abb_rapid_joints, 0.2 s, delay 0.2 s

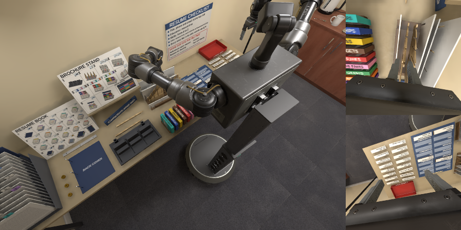R joints -31 125 24 116 -66 22 137, 425 -469 431, 0 0 -100, 0 100 0, 110. L joints 91 24 -116 84 -65 4 54, 568 225 217, -1 0 -100, 99 -12 -1, 22. Torso joints 920. Base. Camera -186 563 1184, 42 -25 -87, -55 -83 -3
T_ROB_R: MoveAbsJ [-31.0,125.2,24.3,115.5,-66.0,21.6,137.0], vmax, fine, tool0;
T_ROB_R: g_MoveTo 110.0;
T_ROB_L: MoveAbsJ [91.3,23.7,-116.2,83.6,-64.6,4.4,53.5], vmax, fine, tool0;
T_ROB_L: g_MoveTo 21.7;
Set_torso [920.5];
Set_base [0.0,0.0,0.0];

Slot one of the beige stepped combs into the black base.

T_ROB_R: MoveAbsJ [-31.0,125.3,24.3,115.6,-66.0,21.6,137.1], vmax, fine, tool0;
T_ROB_L: MoveAbsJ [90.3,23.7,-115.7,81.7,-64.8,4.3,56.3], vmax, fine, tool0;
